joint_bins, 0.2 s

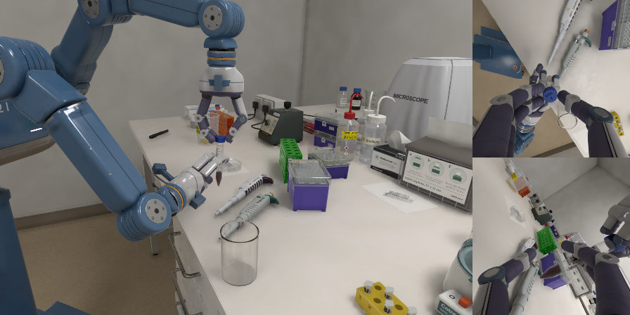R joints 110 -16 73 109 -83 -118, 622 128 1031, 9 100 1, 46 -5 88, 47, tips 0 -32 146, 12 23 145, -12 40 147. L joints 136 -12 58 9 -78 -161, 647 120 1123, -2 0 -100, 97 22 -2, 20, tips 0 19 146, 12 -18 146, -12 -18 147. Torso joints 740. Camera 919 -488 1311, -34 88 -34, 93 36 1

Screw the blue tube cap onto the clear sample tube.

128 128 128 128 128 128 95 128 128 128 128 128 128 128 128 128 128 128 128 128 128 128 59 128 129 128 128 127 129 128 127 128 128
